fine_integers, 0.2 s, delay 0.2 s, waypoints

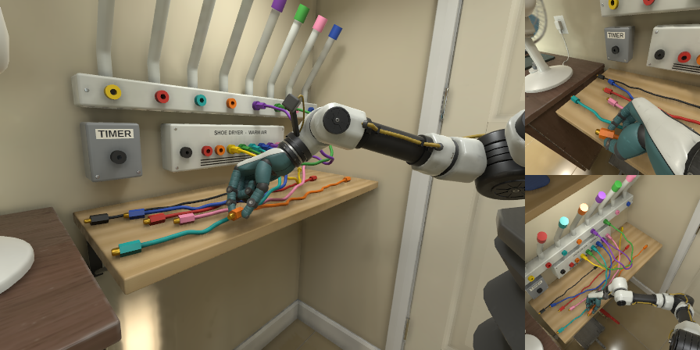R 472 -271 823, 4 62 -78, 99 -12 -5, 5, tips 13 32 125, 16 59 125, 7 45 62, -10 43 56, -22 42 51. Base. Camera 258 113 979, 40 -90 -20, -91 -41 3
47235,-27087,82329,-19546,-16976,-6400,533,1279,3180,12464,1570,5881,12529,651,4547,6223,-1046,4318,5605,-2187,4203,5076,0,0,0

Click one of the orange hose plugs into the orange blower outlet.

47244,-27107,83270,-19529,-16978,-6412,0,1616,4912,11953,1798,4445,12011,648,4546,6194,-1066,4326,5588,-2179,4197,4995,38,-16,13
